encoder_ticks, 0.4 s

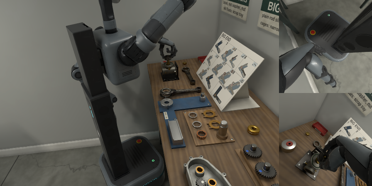R joints 128 48 -102 125 -93 78 -61, 390 -11 1013, 0 0 -100, 94 -33 0, 38, tips 17 19 123, 26 73 125, 6 74 125, -13 40 61. L joints -49 17 -18 88 29 -51 -26, -62 238 469, -75 -5 -66, -62 42 67, 96, tips 17 13 122, 29 -106 123, 6 -107 125, -18 -107 121. Torso joints 620. Base. Camera -265 -980 1501, 34 77 -54, 88 -46 -12
3509,2597,889,3472,986,2932,1359,38,17,19,123,26,73,125,6,74,125,-13,40,61,1487,2236,1840,3054,2374,1465,1752,96,17,13,122,29,-106,123,6,-107,125,-18,-107,121,620,0,0,2048

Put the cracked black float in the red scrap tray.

3521,2641,902,3427,1018,2950,1276,23,18,34,121,25,64,124,6,65,123,-13,41,58,1489,2236,1840,3051,2374,1465,1752,96,17,13,122,29,-106,123,6,-107,125,-18,-107,121,621,0,0,2048
